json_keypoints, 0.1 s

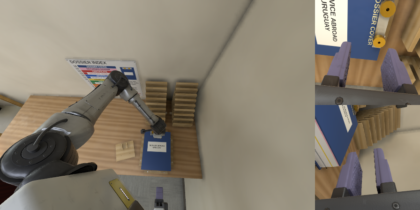R 103 -68 159, 77 63 -9, 7 6 100, 20. L 343 158 179, 0 0 -100, 80 60 0, 44. Base. Head 42 62. Camera 208 43 951, 35 31 -88, 67 -74 0
{"right": {"points": [11.0, -143.8, 169.9, 101.8, -68.9, 139.2, 104.6, -66.6, 179.6]}, "left": {"points": [343.4, 158.3, 298.9, 368.8, 177.7, 178.9, 317.4, 139.2, 179.0]}, "base": [0.0, 0.0, 0.000], "head": [0.732, 1.081]}

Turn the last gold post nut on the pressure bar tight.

{"done": true}
